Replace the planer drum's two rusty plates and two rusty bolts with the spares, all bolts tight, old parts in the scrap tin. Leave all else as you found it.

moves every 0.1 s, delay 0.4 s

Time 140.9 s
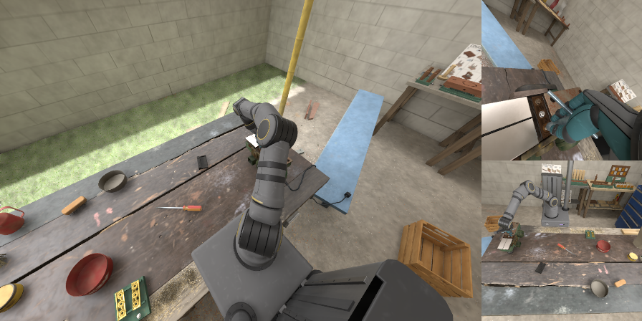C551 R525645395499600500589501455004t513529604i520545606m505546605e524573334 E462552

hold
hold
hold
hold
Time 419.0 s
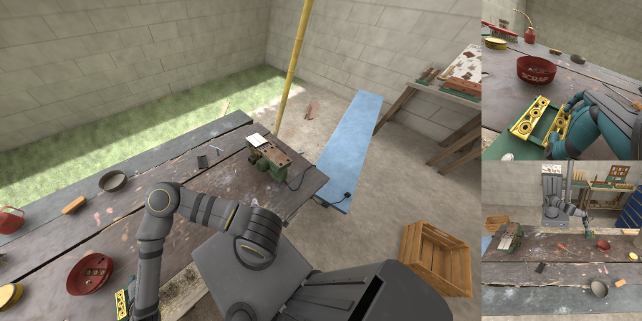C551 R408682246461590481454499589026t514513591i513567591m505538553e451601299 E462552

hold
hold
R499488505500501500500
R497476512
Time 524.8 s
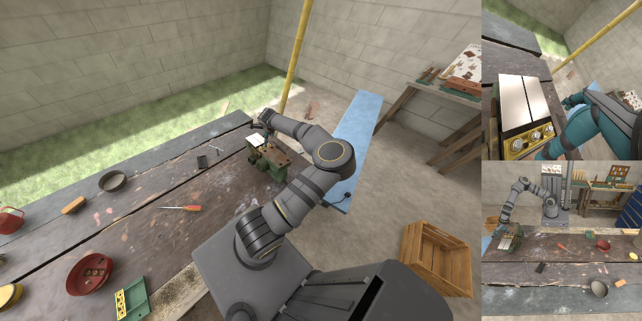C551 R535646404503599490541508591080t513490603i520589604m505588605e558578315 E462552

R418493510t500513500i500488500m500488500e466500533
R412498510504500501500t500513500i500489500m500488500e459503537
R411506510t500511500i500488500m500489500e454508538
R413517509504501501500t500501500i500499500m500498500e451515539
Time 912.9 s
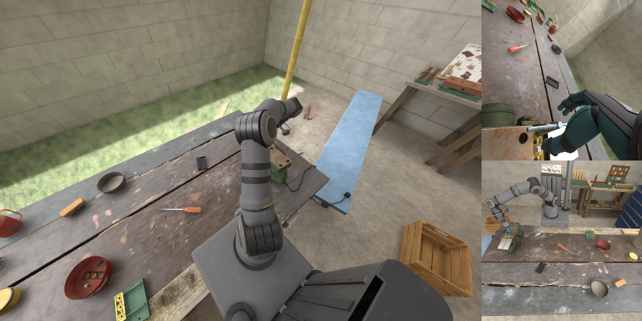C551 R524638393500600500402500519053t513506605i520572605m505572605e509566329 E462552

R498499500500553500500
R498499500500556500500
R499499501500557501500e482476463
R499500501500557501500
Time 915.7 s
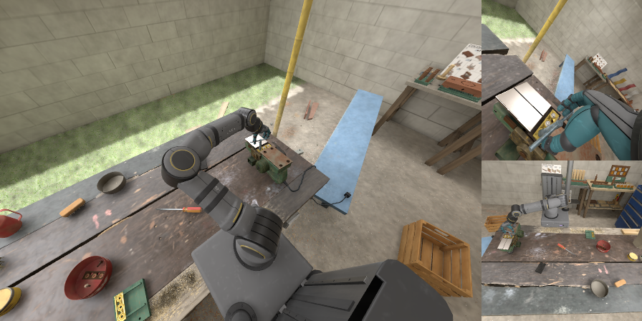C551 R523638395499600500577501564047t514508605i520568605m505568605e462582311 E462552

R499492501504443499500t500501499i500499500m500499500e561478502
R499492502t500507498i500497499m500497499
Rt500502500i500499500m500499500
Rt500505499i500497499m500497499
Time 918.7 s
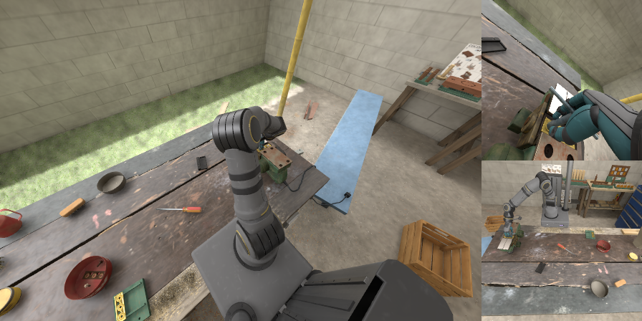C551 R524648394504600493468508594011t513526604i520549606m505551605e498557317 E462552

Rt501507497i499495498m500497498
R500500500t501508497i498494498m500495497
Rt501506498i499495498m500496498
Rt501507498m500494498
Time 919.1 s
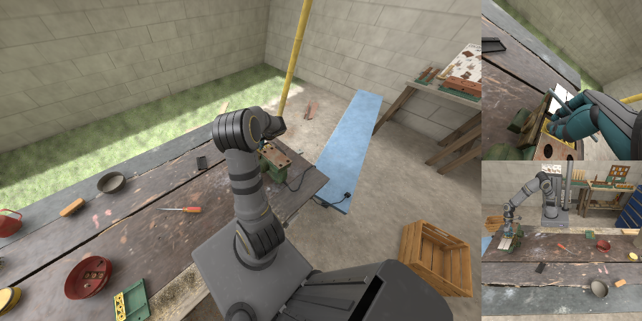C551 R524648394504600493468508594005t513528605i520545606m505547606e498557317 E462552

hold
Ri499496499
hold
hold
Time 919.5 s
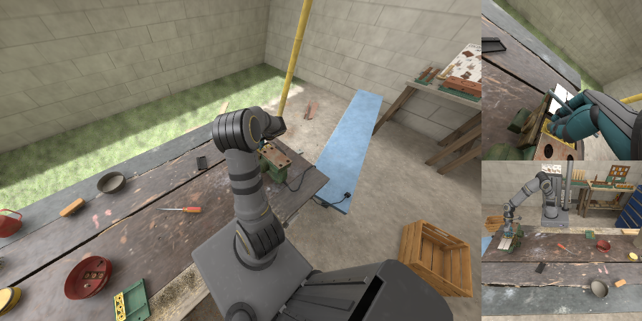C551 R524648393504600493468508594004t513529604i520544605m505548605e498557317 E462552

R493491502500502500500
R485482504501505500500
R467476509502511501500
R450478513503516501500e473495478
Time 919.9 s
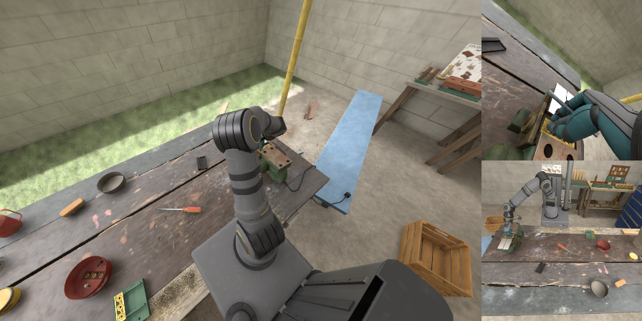C551 R524648393504600493468508594004t513529604i520544606m506547606e498557317 E462552

R436487518504521501500
R427500520504524501500t501508497i499495498m499495497
R427518520505525501500t501509497
R430534519505525501500t502510497i498494498m499494497
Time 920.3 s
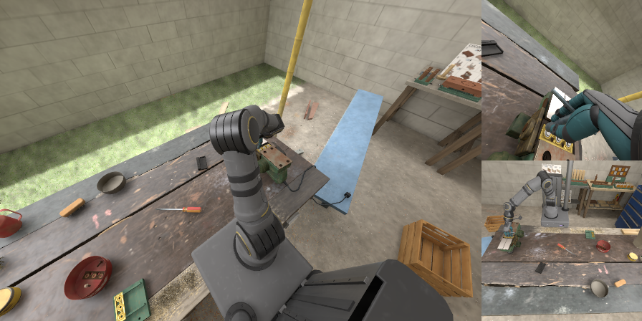C551 R520644394503600493472507596003t513529604i520544606m506546606e496556314 E462552

R433546518505524500500i498495498
R436552517505524500500
R438556516505523500500
R440557516505523500500
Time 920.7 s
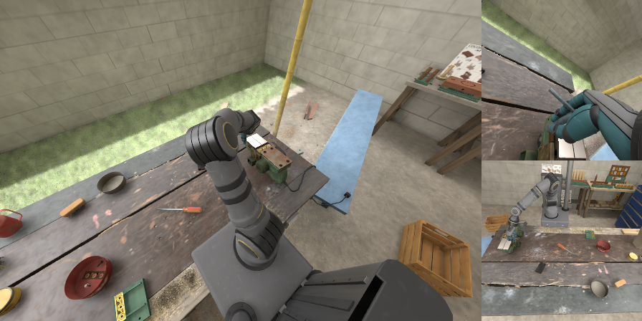C551 R501643400501600496495504600002t513529604i521543605m505546605e484559310 E462552

R445556514504521500500
R453552512504519500500
R467546508503514500500e486566499
R480539504e494547501
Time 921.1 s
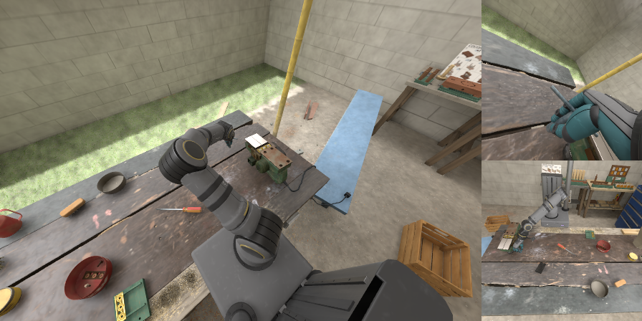C551 R481657405501600500520500598002t514530604i520543605m505546605e464576310 E462552

R491527502e498529501
R497515501t500509497e500513502
Re500505500
hold
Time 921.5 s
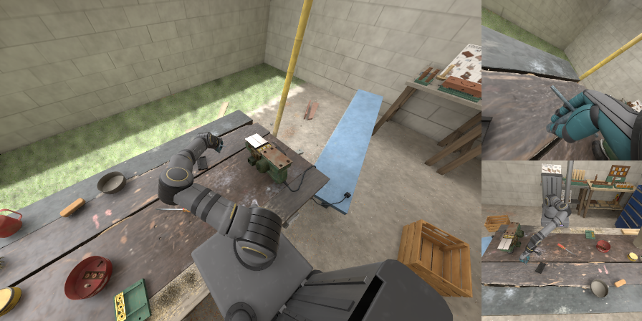C551 R466673409502600504539496592002t514530604i520543605m505546605e454602308 E462552

hold
hold
hold
hold
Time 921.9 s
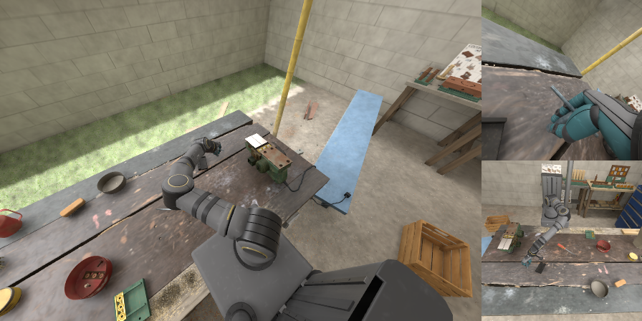C551 R464680410502600505542495591002t514530604i520543605m505546605e453609308 E462552

hold
R501499500
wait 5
Rt499509497
hold
hold
R500502501503500499500
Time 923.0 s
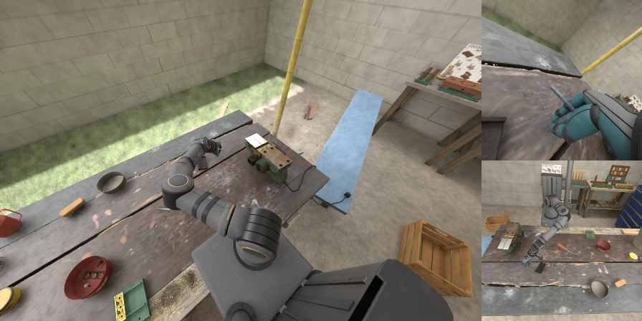C551 R464680410502600505542495591002t513530604i520543605m505546605e453608308 E462552

R500505502505500498500
R500507502506500497500
R499508501
hold
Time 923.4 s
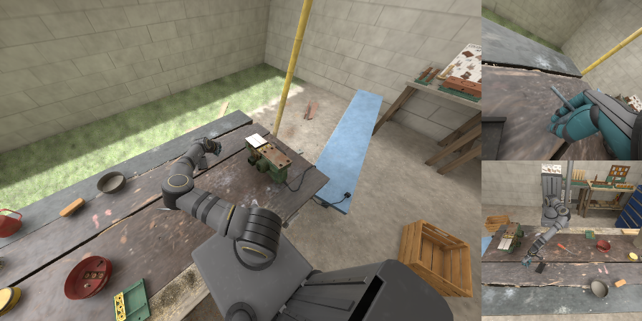C551 R464680410502600505542495591001t513530604i520543605m505546605e453608308 E462552

hold
hold
R501501500
hold
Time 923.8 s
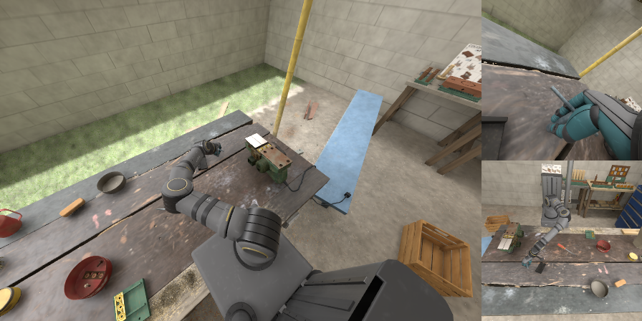C551 R464682410504599510542489590001t513530604i520543605m505546605e453612307 E462552

hold
Rt500505499i499498500m500497499
Rt499500500i500500501m500500501
Rt500499500i500501500m500501500
Rt500498500i500501499m500502500
Rt500498500i500505501m500503500
Rt500498499i500505499m500504500
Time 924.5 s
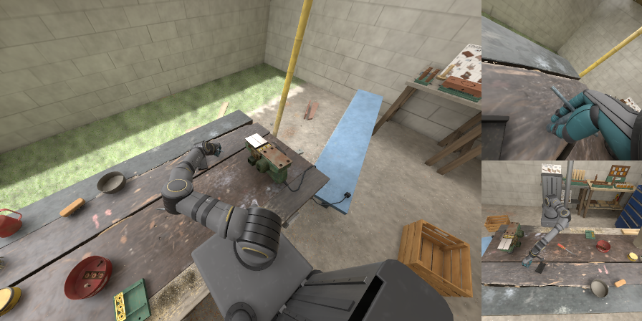C551 R463682410504599511542489590002t513530604i520544606m505546605e453612307 E462552

Rt500494500i500510498m500509500
Ri500511498
Rt500497501m500505500
Ri500505501
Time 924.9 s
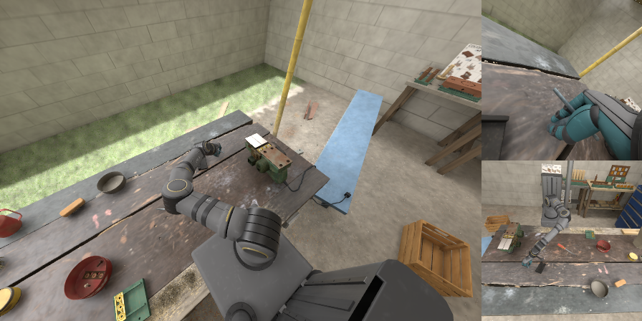C551 R464682410504599510542489590006t513527604i520544606m505548605e453612307 E462552

Rt500501500m501500500
hold
hold
R501489501498500501500
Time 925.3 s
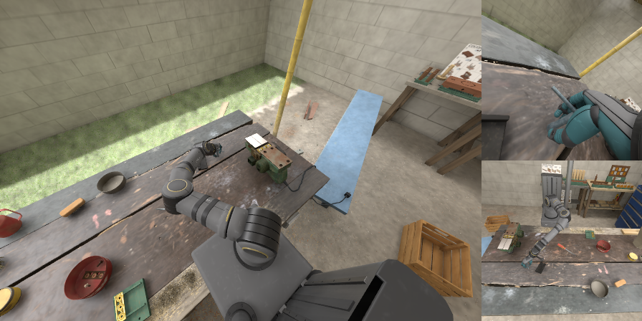C551 R464683410504599510542489590020t512522604i520555604m505556605e453613307 E462552

R501478501496500502500
R501466502494500503500
R501460502493500503500
R501461501493500503500
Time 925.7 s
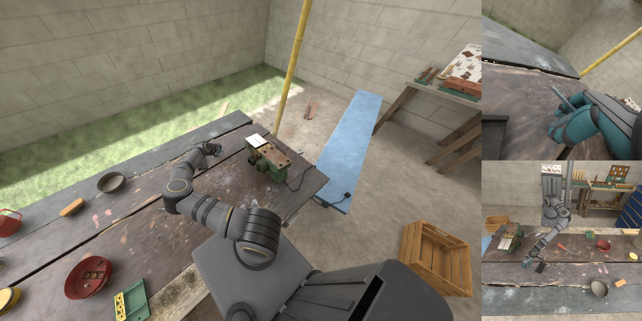C551 R464683410504599510542489590020t513523604i520556605m506556605e453613307 E462552

R501466501494500503500
R501477501
R501487501497500501500
hold
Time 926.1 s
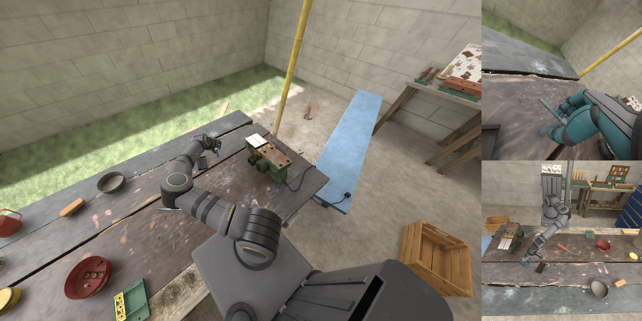C551 R464673410502600505542495591020t513523604i520556605m506555605e453606308 E462552

hold
hold
hold
Rt504502500i500503501
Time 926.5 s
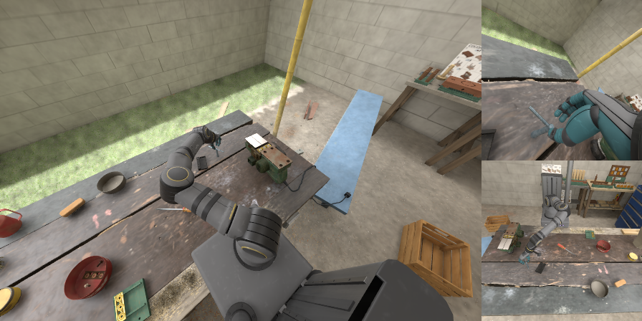C551 R464666410500600500542500591020t513523604i520556605m506556605e455600309 E462552

R500500500t523511498i502519501m500511503
Rt539527488i503544492m500534503
Rt540542474i502552483m499559491
Rt521550464i501546476m498556483
Rt499544465i500525483m498541478
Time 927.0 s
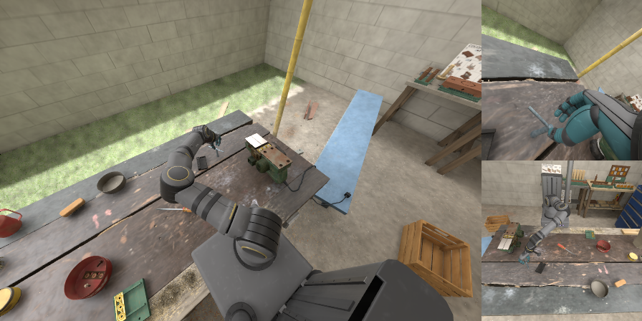C551 R464666410500600500542500591020t514524604i520557606m506556605e455599310 E462552

Rt490527479i500512490
Rt493510492i499501500m499507494
Rt496495505i494482515m499485511
Rt494482511i492454524m499443516
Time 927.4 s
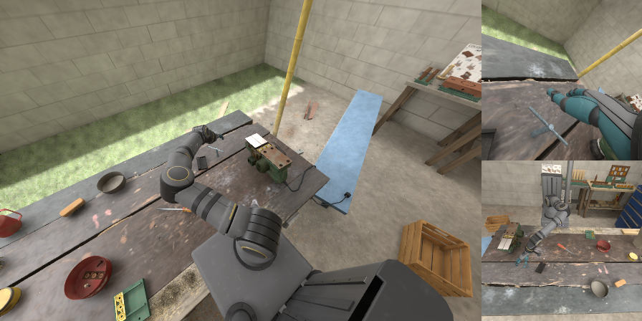C551 R464666410500600500542500591033t560568577i523612589m505614598e455599310 E462552

Rt484470511i493432519m501416491
Rt474462502i497441508m502428466
Rt475467495i499465499m503462461
Rt483478496i500486498
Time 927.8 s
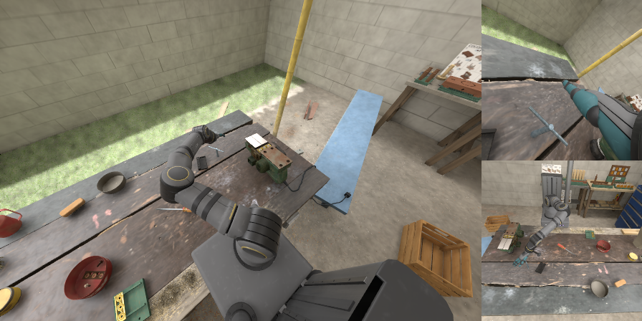C551 R464666410500600500542500591019t550583566i519610592m503619595e455599310 E462552

Rt490489496m500498493
Rt496495499i500496499m500500495
R507496499500502500500t497497498i501495499
R517490496500505500500
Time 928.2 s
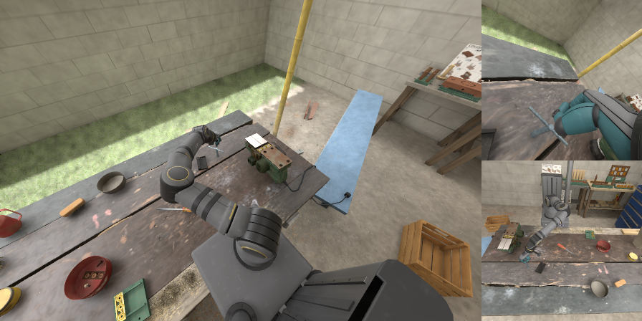C551 R464666410500600500542500591000t525545570i514546606m505537569e455599310 E462552

R532482492500509500500e499490494
R547474488500513500500e499487492
R559468485500517500500
R566464483500519500500
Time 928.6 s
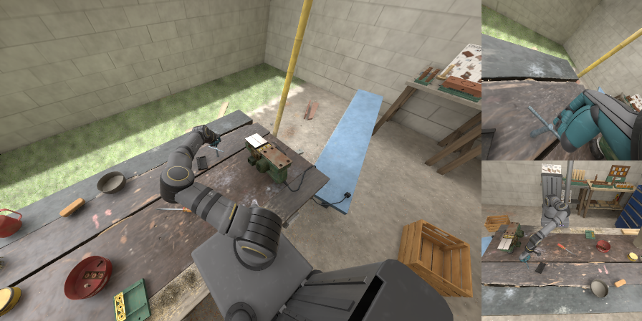C551 R464666410500600500543500590000t518538568i514542605m505537563e455599309 E462552

R570463481500521500500
R572463481500522500500
R574468480500524500500
R576476480499525500500
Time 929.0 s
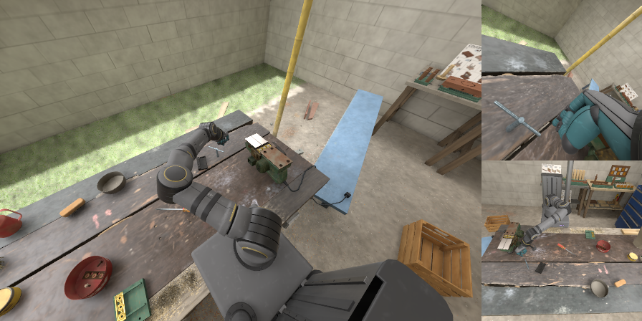C551 R478658407500600500554500584000t517537567i515539604m505537562e455596308 E462552

R576487479499526499500e508501516
R574497480499525499500e509506520
R565503482500523499500
R553506486500518499500
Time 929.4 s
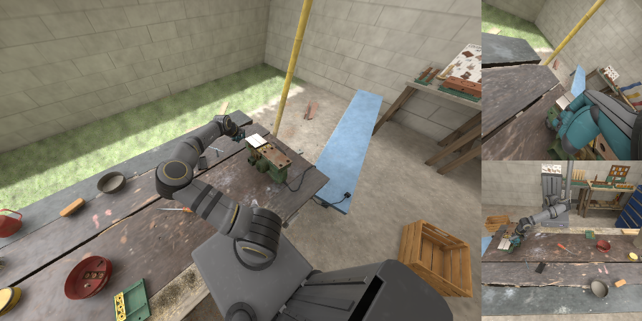C551 R499648401499600500572500569000t517537567i515539604m505537562e456590308 E462552

R538505490500513500500
R522504494
R511502497500504500500
hold
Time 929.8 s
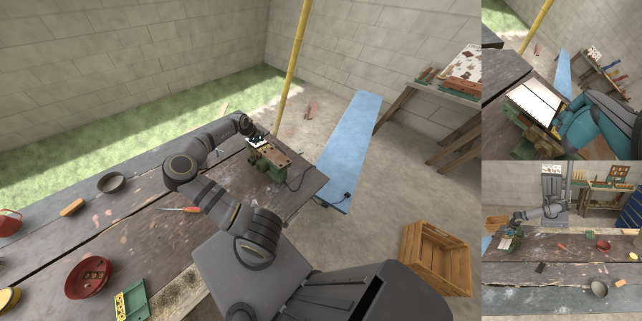C551 R521646396500600500587500549000t517537567i515539604m505537562e459590313 E462552

R501500500
hold
hold
hold
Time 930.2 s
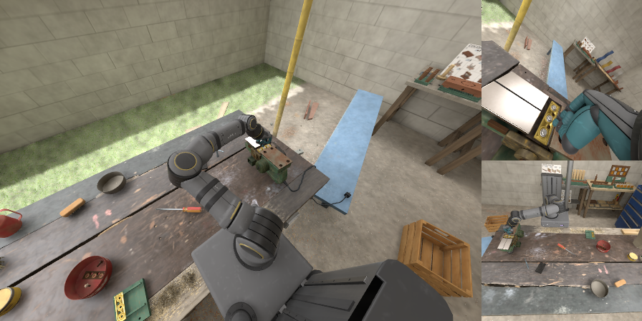C551 R528648394500600500591500541000t517537567i515539604m505537562e461591316 E462552

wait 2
R501509498
R501516497
R502516497
R501510498
hold
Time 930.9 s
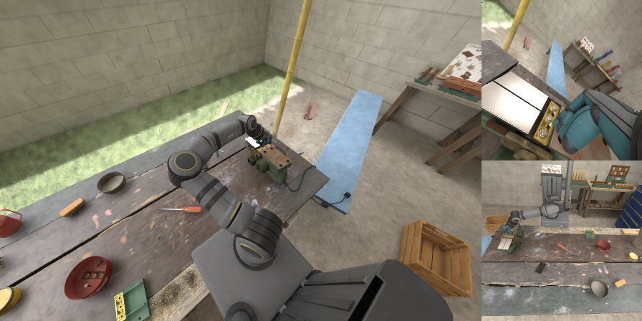C551 R528648394500600500591500541000t517537567i515539604m505537562e461591317 E462552

hold
hold
Ri499501500
hold
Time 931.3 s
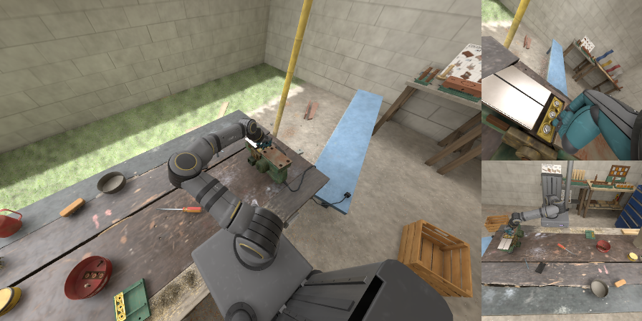C551 R529652393500600500591500541000t517537567i515539604m505537562e461592317 E462552

R500501500
R500502501
Ri500502501
R500503501i500501500
R500500500i500502501
Ri499503501
Ri500501500
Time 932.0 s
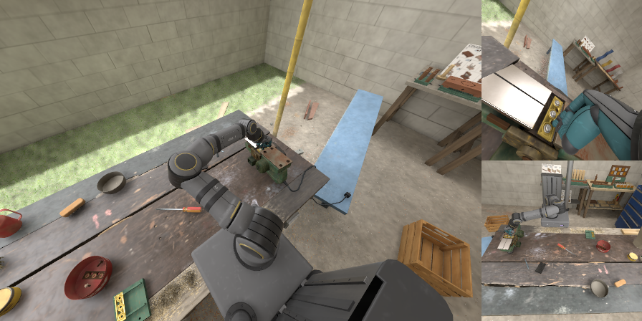C551 R529652393500600500591500541000t517537567i515538604m505537562e461592317 E462552

Ri499502501
hold
Ri499503501
R500499501i500501500
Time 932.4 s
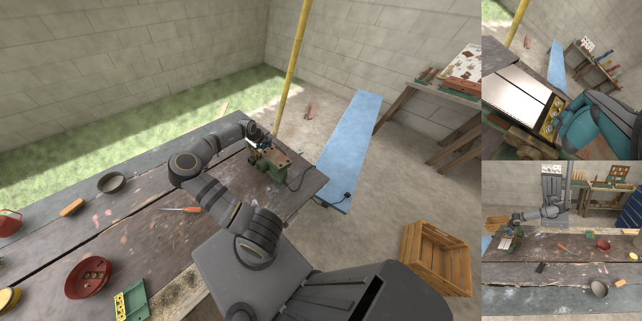C551 R528652393500600500591500541000t517537567i515539604m505537562e461592317 E462552

R499499504500499500500i500499500
R497499506i500501501
R496500508i500499500
R495500509i500499500
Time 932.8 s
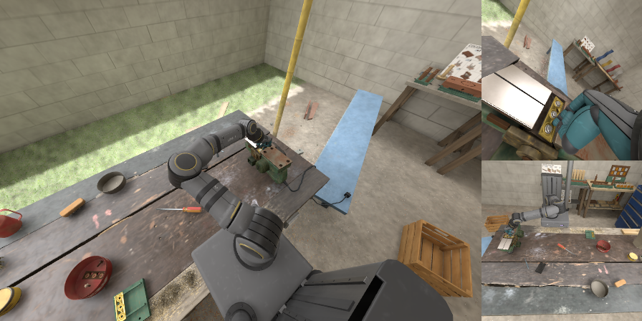C551 R529652393500600500591500541000t517537567i514541605m505537562e461592317 E462552

R495501509
R494502509
R495503508
R495504508
